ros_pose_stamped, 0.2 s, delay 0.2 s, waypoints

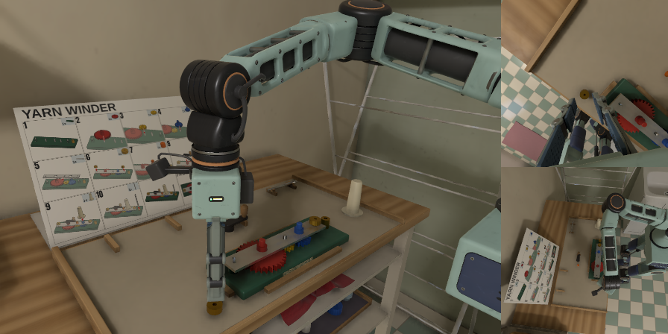R 355 327 79, 0 -1 -100, 82 -57 1, 38. Base. Camera -2 589 416, 70 -63 -34, -66 -75 4
pose: {position: {x: 0.3553, y: 0.3274, z: 0.0793}, orientation: {x: 0.886, y: 0.463, z: -0.003, w: 0.006}}
gripper: {position: 0.0384}
base: {forward: 0.0000, left: 0.0000, turn_left: 0.000}

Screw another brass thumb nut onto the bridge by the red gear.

pose: {position: {x: 0.3556, y: 0.3275, z: 0.0601}, orientation: {x: 0.886, y: 0.464, z: 0.001, w: 0.000}}
